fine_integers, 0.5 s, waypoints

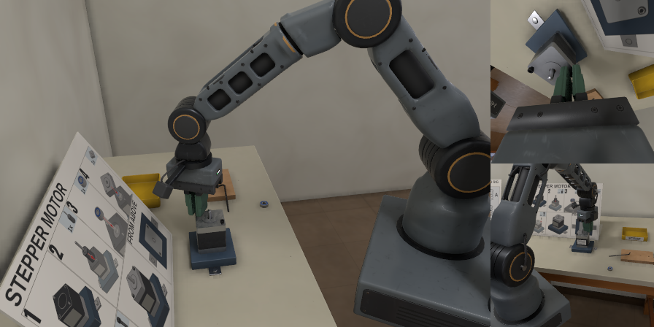R 513 157 102, -1 0 -100, 99 15 -1, 6. Base. Camera 138 733 560, 37 -80 -47, -91 -42 -1
51272,15673,10227,-20521,-23769,116,626,0,0,0

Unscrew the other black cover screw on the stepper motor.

51317,15689,10229,-3893,-31174,33,14,5,0,5
